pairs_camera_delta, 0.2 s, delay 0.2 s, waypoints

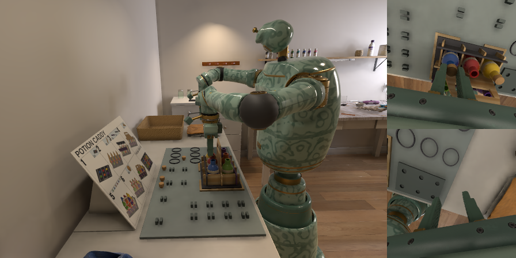R 63 -57 1221, 3 95 30, -58 -22 78, 42. L 65 87 861, 3 95 30, 0 -30 95, 19. Base. Camera 496, -3 -95 -30

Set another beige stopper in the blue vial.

R: position x=+0 y=+1 z=+0 rotation rx=+0.2 ry=+0.1 rz=+0.0 | L: position x=+13 y=+11 z=+4 rotation rx=-0.2 ry=+0.2 rz=+0.1 grip=-19 | base forward=+0 left=+0 turn_left=+0.0
